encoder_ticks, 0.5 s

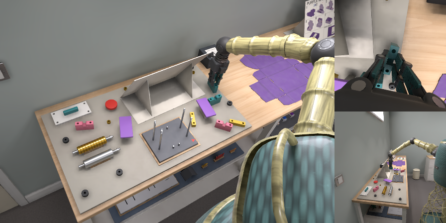R joints 131 62 15 83 -63 -58 22, 701 -704 80, 0 0 -100, -36 -93 0, 20. Torso joints 727. Base. Camera 130 248 1097, 43 -46 -78, -65 -76 10
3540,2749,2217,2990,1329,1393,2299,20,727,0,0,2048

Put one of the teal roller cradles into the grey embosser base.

3709,2887,2251,3065,1188,1214,2317,9,726,0,0,2048
